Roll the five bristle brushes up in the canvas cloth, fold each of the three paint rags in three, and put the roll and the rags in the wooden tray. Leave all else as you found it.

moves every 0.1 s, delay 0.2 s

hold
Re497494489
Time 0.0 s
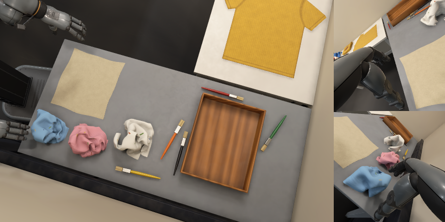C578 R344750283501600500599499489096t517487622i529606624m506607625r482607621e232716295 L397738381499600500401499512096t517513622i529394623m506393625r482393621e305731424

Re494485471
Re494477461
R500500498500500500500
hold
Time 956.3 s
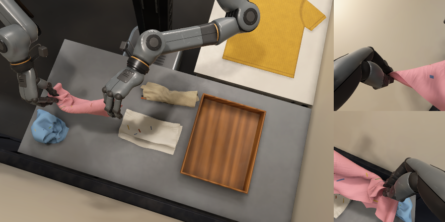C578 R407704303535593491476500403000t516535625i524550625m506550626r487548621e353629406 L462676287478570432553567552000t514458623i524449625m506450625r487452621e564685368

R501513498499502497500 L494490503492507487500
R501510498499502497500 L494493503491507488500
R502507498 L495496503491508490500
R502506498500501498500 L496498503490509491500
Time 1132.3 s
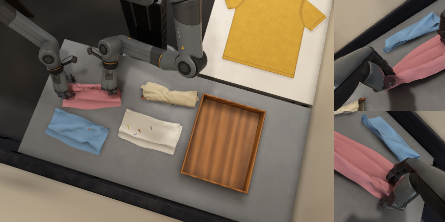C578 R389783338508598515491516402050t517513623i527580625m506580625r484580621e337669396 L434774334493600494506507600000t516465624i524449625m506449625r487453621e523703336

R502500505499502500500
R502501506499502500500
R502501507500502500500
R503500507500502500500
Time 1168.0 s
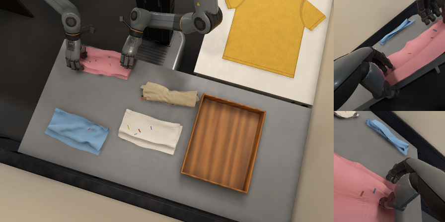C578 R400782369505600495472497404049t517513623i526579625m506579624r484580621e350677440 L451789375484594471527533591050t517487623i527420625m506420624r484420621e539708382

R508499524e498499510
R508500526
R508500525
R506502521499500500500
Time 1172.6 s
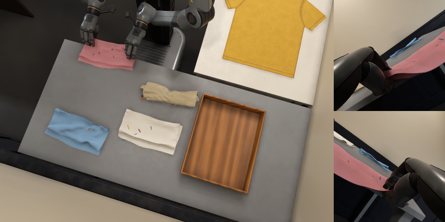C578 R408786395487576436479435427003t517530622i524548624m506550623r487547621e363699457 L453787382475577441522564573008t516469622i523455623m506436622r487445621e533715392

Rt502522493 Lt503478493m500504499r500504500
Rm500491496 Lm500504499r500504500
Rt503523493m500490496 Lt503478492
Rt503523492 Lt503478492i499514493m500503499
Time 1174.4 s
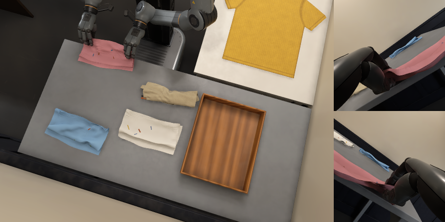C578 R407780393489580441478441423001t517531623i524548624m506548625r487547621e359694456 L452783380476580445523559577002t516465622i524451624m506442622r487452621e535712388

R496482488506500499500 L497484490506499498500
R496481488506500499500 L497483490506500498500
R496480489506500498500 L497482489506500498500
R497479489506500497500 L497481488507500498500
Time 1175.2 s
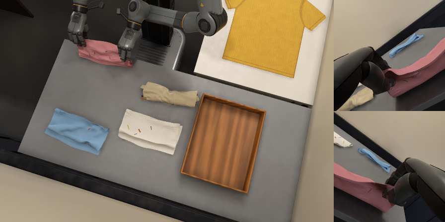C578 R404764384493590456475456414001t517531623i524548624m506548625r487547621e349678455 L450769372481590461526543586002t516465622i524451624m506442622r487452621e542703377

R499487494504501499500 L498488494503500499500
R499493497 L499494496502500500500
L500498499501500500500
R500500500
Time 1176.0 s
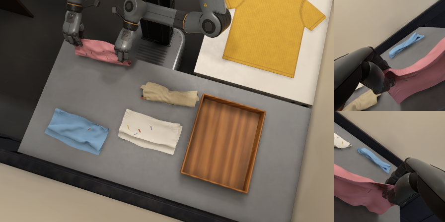C578 R403756381496594465473465410001t517531623i524548624m506548625r487547621e346670455 L449761368484594469527534590002t516465622i524451624m506442622r487452621e544699374

hold
hold
hold
hold
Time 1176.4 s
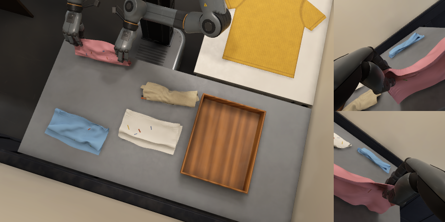C578 R403756381496594465473465410001t517531623i524548624m506548625r487547621e346670455 L449761368484594469527534590002t516465622i524451624m506442622r487452621e544699374

hold
hold
hold
hold
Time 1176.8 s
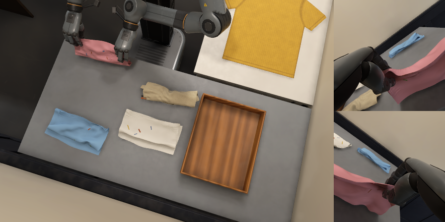C578 R403756381496594465473465410001t517531623i524548624m506548625r487547621e346670455 L449761368484594469527534590002t516465622i524451624m506442622r487452621e544699374

hold
R500496496500499500500 L500496497
R500490491500498500500e498492495 L501491493500499500500
R500483485500497500500e497487492 L501485488500497500500
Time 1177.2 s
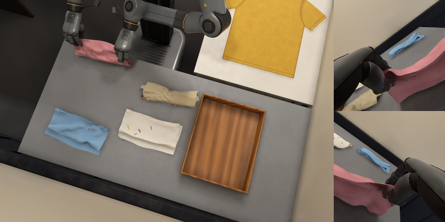C578 R403756381496594465474465410001t517531623i524548624m506548625r487547621e346670455 L449761368484594469527534590002t516465622i524451624m506442622r487452621e544699374

R501478479500497499500e497486493 L502480484500496500500
R501477474500496499500 L502478481500495500500
R501478472500495500500 L502479479500495500500
R501482469500494500500 L503483478500494500500e501492493
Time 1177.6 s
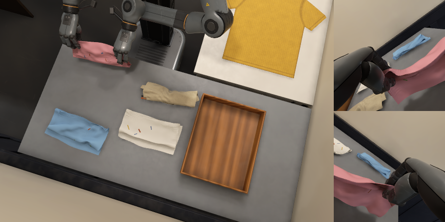C578 R404748373498594465477465409001t517531623i524548624m506548625r487547621e345665452 L449754362485594469523534591002t516465622i524451624m506442622r487452621e545696372

R501486466500493500500 L503486478499493500500
R501489465500493500500 L503489478499493500500
R501491468500494500500 L503492479500493500500
R501493476500495500500 L503494484500495500500
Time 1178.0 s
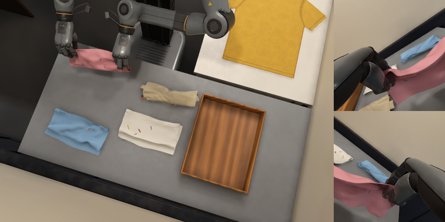C578 R405741359501594465487465407001t517531623i524548624m506548625r487547621e345662448 L451747352488594467514534593002t516465622i524451624m506442622r487452621e546693369

R501495485500496500500 L502496490500497500500
R501497493e500497495 L501497495
Re500497496
hold
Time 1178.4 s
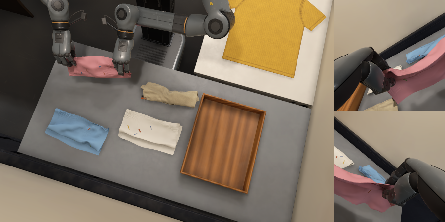C578 R405738350503594465493466406001t517531623i524548624m506548625r487547621e345661443 L452745346490594467508534594002t516465622i524451624m506442622r487452621e546692369

hold
hold
hold
B504500500
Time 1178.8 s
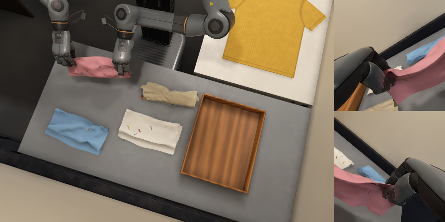C578 R405738350503594465493466406001t517531623i524548624m506548625r487547621e345660442 L452744346490594467508534594002t516465622i524451624m506442622r487452621e546692368

B516500500
B531500500
B545500500
B553500501
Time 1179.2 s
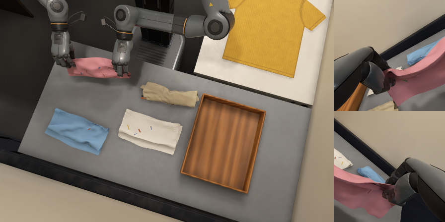C578 R405738348503594465493465407001t517531623i524548624m506548625r487547621e344660439 L451744344490594466508535593002t516465622i524451624m506442622r487452621e546692366

B555500501
B553500501
B546500500
B533500500
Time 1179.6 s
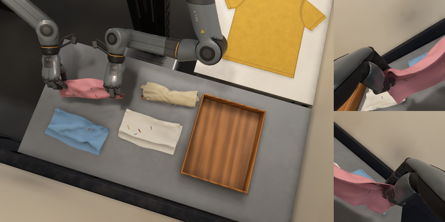C578 R397739322504594466493466406001t517531623i524548624m506548625r487547621e338660418 L444745319490594467508534594002t516465622i524451624m506442622r487452621e539692345

B517500500
B505500502
B501500508
B501500518
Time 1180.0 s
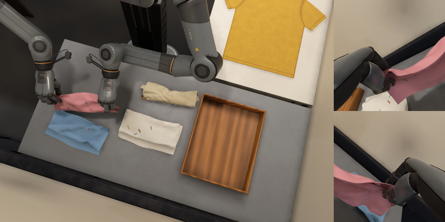C578 R393739310504594466493466406001t517531623i524548624m506548625r487547621e334660404 L440745307491594467508534594002t516465622i524451624m506442622r487452621e535692331

B503500528
L501502497 B504500537
R501501496 B506500544
B507500552
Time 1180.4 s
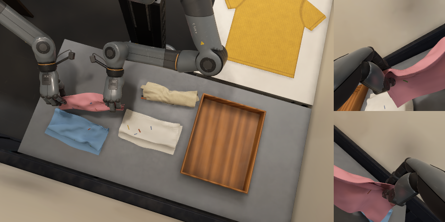C578 R400738307506594465499465406001t517531623i524548624m506548625r487547621e334660397 L447744306492594466502534594002t516465622i524451624m506442622r487452621e539692333

L501499501 B507500558
B508501564
L501500500500499500500 B509501569
R501500499 B509501574
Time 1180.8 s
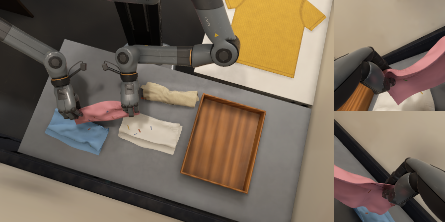C578 R419738295511594467514466407001t517531623i524548624m506548625r487547621e339660375 L465744302498594465487534593002t516465622i524451624m506442622r487452621e551692343

B509501577
B510501581
B511501582
L501499501 B510501581
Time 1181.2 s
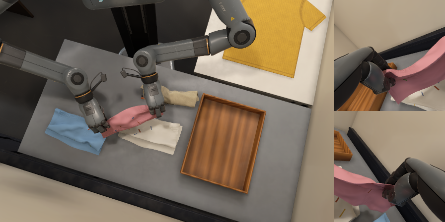C578 R448738284518594470535466413001t518531623i524548624m506548625r487547621e351660345 L491745301506594466465534587002t516465622i524451624m506442622r487452621e564692360

B510501580
R500500500 B510501578
B510501576
B509501571
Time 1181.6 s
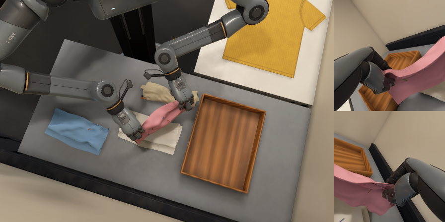C578 R481738280525594476555466424000t518531623i524548624m506548625r487547621e372660315 L519744307514594468445534576002t516465622i524451624m506442622r487452621e575692383

B508501567
B507501561
B507501554
L499500500 B506501547
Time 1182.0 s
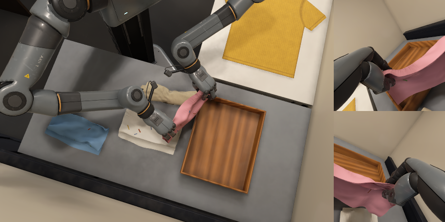C578 R510738283530594482570466437000t518531623i524548624m506548625r487547621e397660293 L541744318521594472430534562002t516465622i524451624m506442622r487452621e580692404

R499500500 B505501539
B504501531
R498500500 L499499500 B503500522
B501500513
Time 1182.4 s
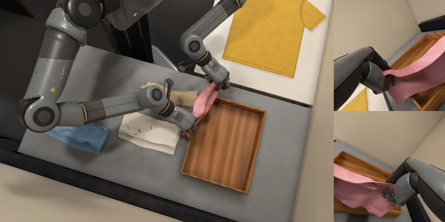C578 R526738288532594486577466447000t518531623i524548624m506548625r487547621e416660282 L553745326524594475422534553002t516465622i524451624m506442622r487452621e580692419

R498499499 L498499499
hold
hold
hold
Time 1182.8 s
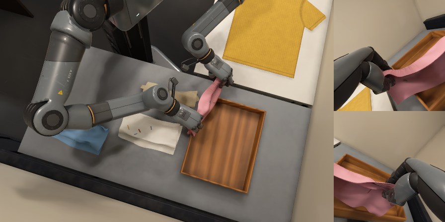C578 R532738290532594487580466450000t518531623i524548624m506548625r487547621e422660279 L557744329525594476420534550002t516465622i524451624m506442622r487452621e580693424

L501500501500501500500
hold
R500500501 L500500500
hold
